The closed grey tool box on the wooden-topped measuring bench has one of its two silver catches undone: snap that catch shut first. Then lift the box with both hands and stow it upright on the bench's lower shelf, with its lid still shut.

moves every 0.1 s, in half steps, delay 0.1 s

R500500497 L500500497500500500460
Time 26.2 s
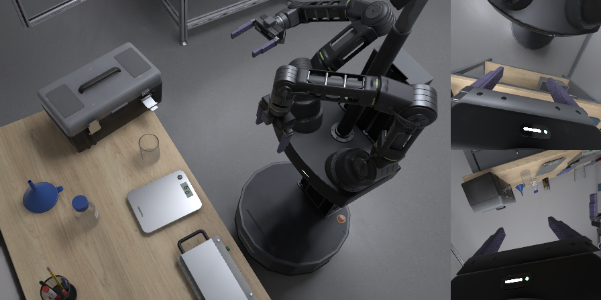C559 R535783528423507437563493422110e643738523 L556784432500600500553500415110e638712414

R492496496506500501500e507508500 L496512501501496502460
R481490491511502502496e519520499 L488530507502492506460
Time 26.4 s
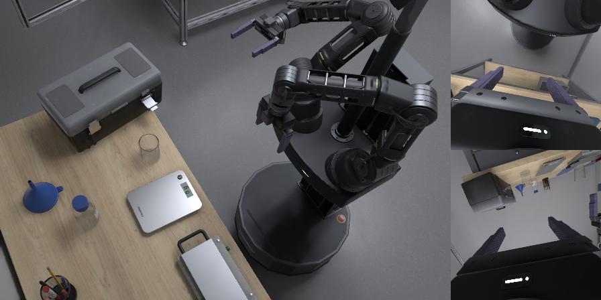C559 R534783528423508437563495422110e643738523 L556785432499600500554501416110e638712414

R468482486519502506500e518518497 L478552514505486511500
R457476485528502507496e506506495 L470570520508478514460
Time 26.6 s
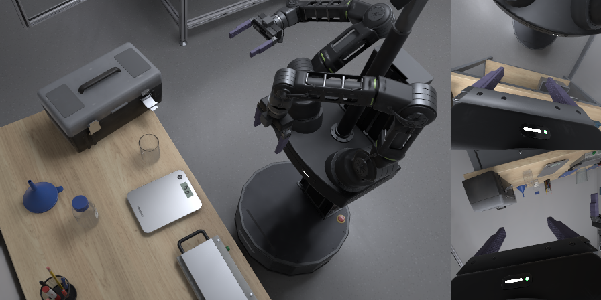C559 R531781527422510438562501422106e645741522 L553791434496600502558504418098e638712415

R449474481531502509500 L462582523509474516460
R444474477533502508497 L457588526512472516460
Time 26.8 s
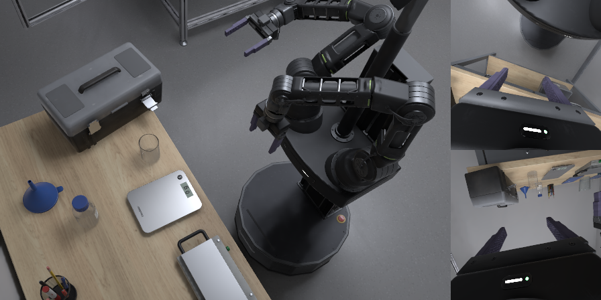C559 R525779525421515440562512422102e645740522 L549800436490599504565509425080e636712417

R442472475536502508500 L456586527515472517460
R444474474536502508497 L454582526517472517460
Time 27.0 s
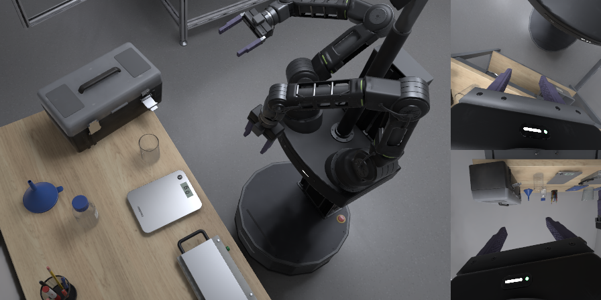C559 R519776523421521443561525424099e644739522 L544809439484598507572517433062e633712421

R446474473534500510500 L453578527519470516460
R446476473534498510497 L454572529519470513460
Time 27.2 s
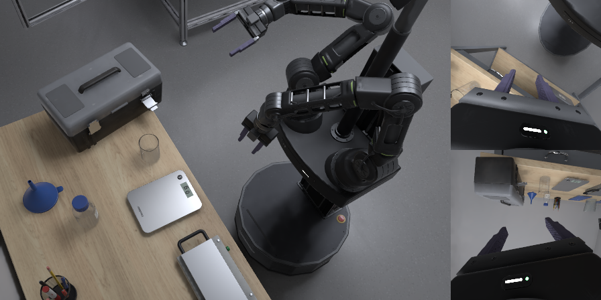C559 R514774521420525445560533427096e643738522 L541816442479597511576523440049e631713423

R446478473535498507500 L454566529521472512460
R446478473535496507496 L453558527521472512465
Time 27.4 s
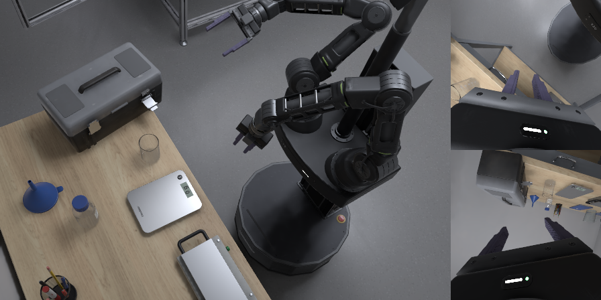C559 R506771517420531449560547435093e639735524 L534826446473595516583532453026e623715427

R446478470536496508500 L454552526523472511500
R448480469536494508497 L454546529524472510500
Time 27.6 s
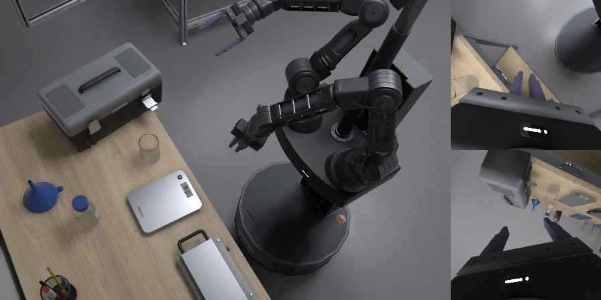C559 R500769514420536452560557443089e635732525 L529832449468592520586538465008e617717428

R449480471535494507500 L453540527525474507500
R449482471535492507496 L453534527526474506500
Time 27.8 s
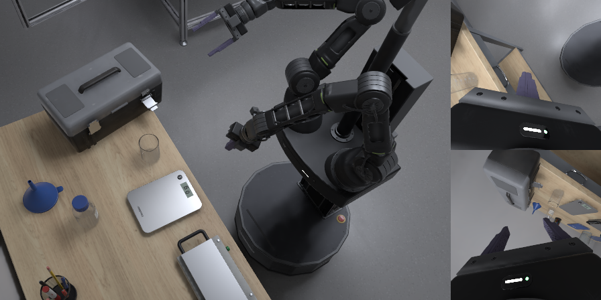C559 R494767511420540455559565453086e631729525 L524837452463590524588542477000e611719426

R449484468534492505500 L454528526526474506500
R451486467534490505497 L454520526526474506500
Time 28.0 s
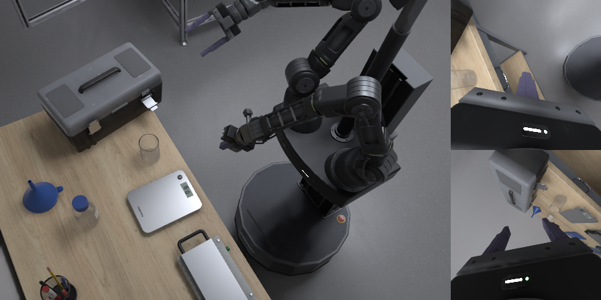C559 R490765509421544457560571462082e628727525 L520840454460588528589544487000e608720425

R452486468532490506500 L454514526528474504500
R452488471532488506496 L454512526527476503500
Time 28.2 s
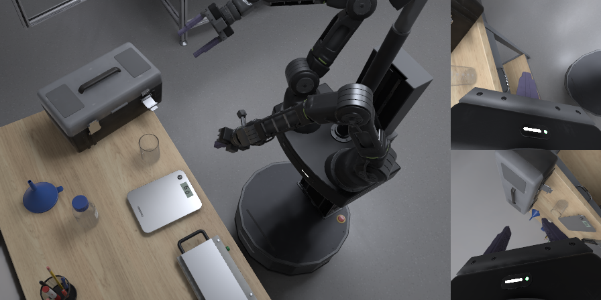C559 R483764504422548461560577476079e620722524 L514843458455583533589546504000e599724417

R452488468534486505500 L454508526527476503500
R452490468534486505497 L453502527528474502500
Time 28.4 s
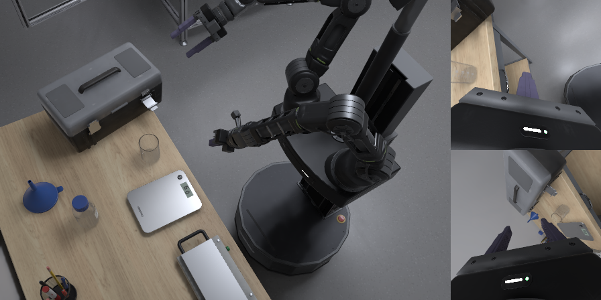C559 R478763502423551462559579486075e617721523 L510844460453581535588546513000e597726414

R453492470532486506500 L453498524528474502500
R453492470531486505496 L453494524527474503500e456570406
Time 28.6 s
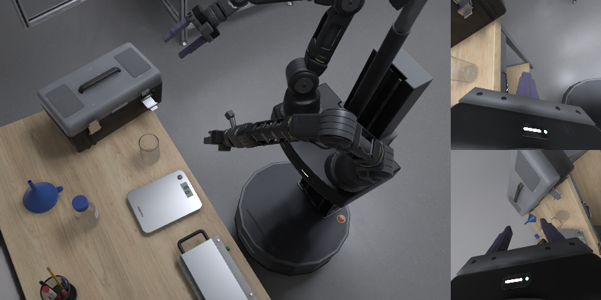C559 R473762499424555465558581500072e611718522 L505845463449577538586544526000e591731406

R454494471531484505500 L450488524526474501500e461572419
R456496470531482505497 L452486525527474500500e466570440
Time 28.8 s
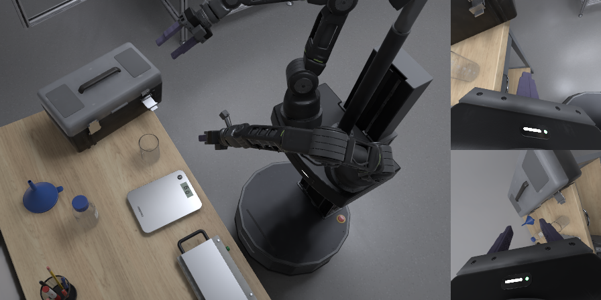C559 R466762495425558468556581516068e601715520 L499844466444573540582540541000e584742394

R457498472531482505500 L452484525527474500500e469564458
R456498473531482505496 L453484524526474501500
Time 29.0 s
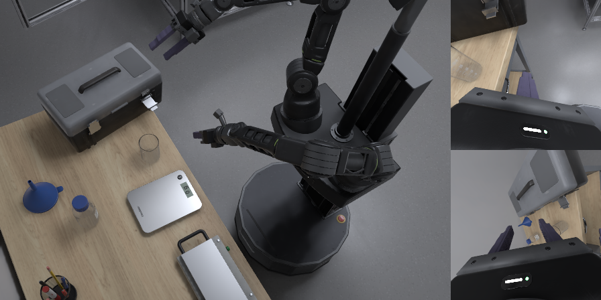C559 R461762491427561469553579530065e595714519 L493843469441569542577534553000e581748390

R456498473529480506500 L453482524524472500500
R457502475528480504496 L454482521523472498500
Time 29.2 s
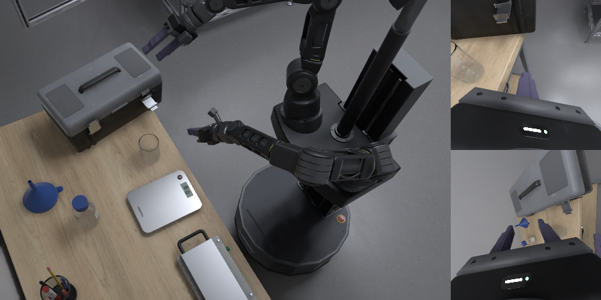C559 R455762488428563471549576543061e588714519 L488842472437565541571529564000e578754388

R458502476528478504500 L455480523523472498500
R458504476526478506497 L455480523523472498500
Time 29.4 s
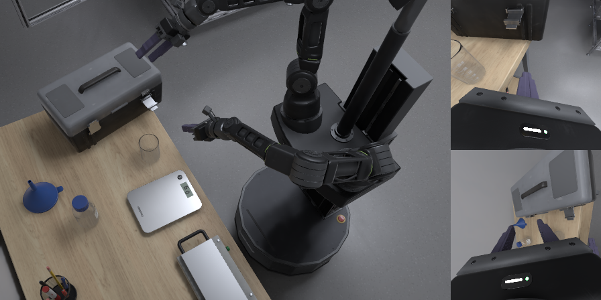C559 R450762486430566472544571555057e581714519 L482840474433563540564522573000e576758389

R459506478526476506500 L455480523523472498500
R460508479526476506497 L456478525520472497500
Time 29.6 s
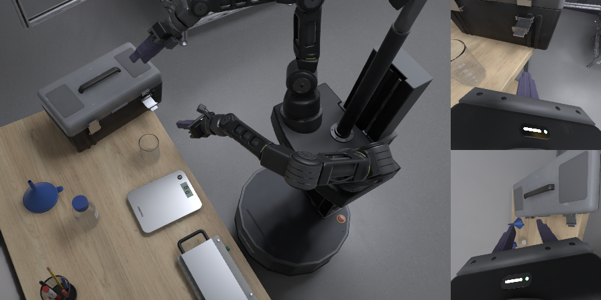C559 R445763484431567472538565566054e575715520 L477838477430560538556514581000e573762390

R463508483524476505500 L459480522519472499500
R467508485519478506500 L465482520518476497500
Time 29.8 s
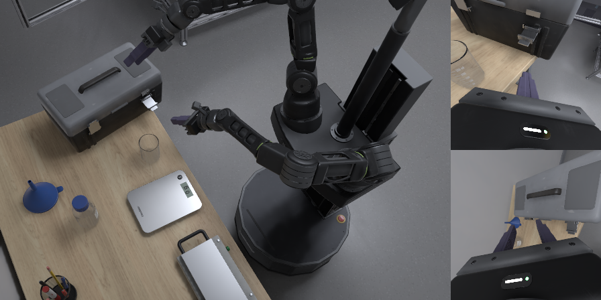C559 R440765482433569472530559575051e569717520 L472836479427559534547507588000e571765394

R476506488514484505500 L473484514513482498500
R487502492511490505500 L481488509509488499500
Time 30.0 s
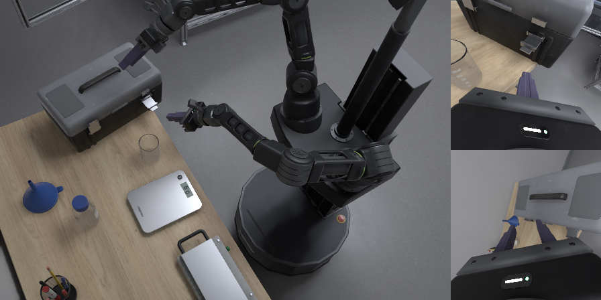C559 R438766481434569472525556579051e566718520 L469835481426558533542503591000e570767395

R495500496507494502500 L492492506504492499500
R500498497
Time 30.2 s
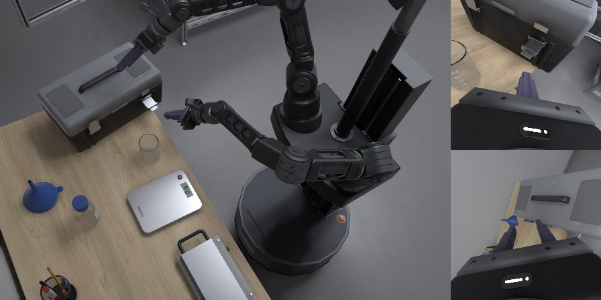C559 R436766480434570472521553582051e563719520 L467834482425558531538500593000e569768398

hold
hold
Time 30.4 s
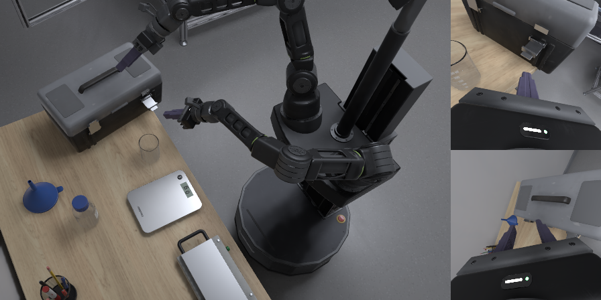C559 R436766480434570472521553582051e563719520 L467834482424558531538500593000e569768398

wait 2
R504496499 L504496499
R506496498
R506496498 L504496499
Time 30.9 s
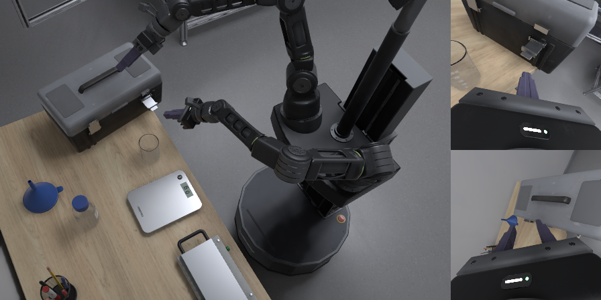C559 R436766480434570472521553582051e564719520 L467834482424558531538500593000e569767398

hold
hold
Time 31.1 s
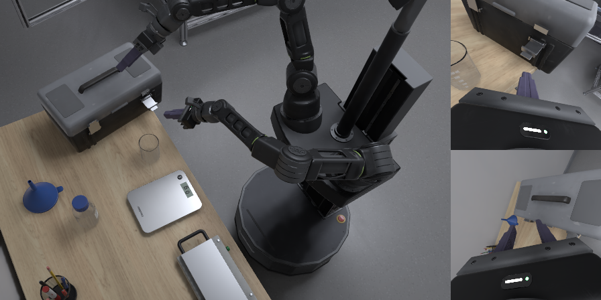C559 R436766480434570472521553582051e564718520 L468834482424558531538500593000e569767398

R499500498501496502500 L485502503
R493502498504494502500 L470506510
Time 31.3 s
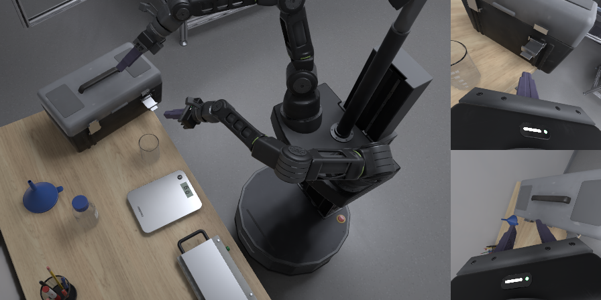C559 R436766480434569472521553582051e563719520 L467834482424558531538500593000e569768399

R485504496508490504500 L462510515
R482506493511486505500 L459506512
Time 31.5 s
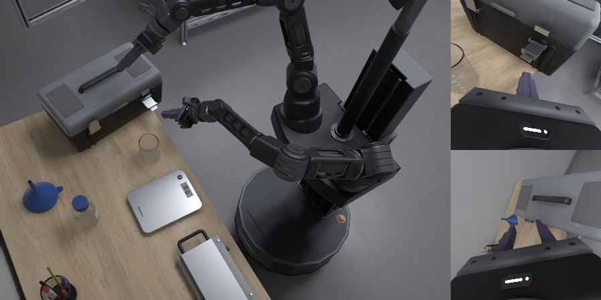C559 R435766480434569471519552583051e562719520 L464835483425558531538500593000e568769401

R480508493511484505500 L468494506501500502500
R475510493514482505500 L480478500
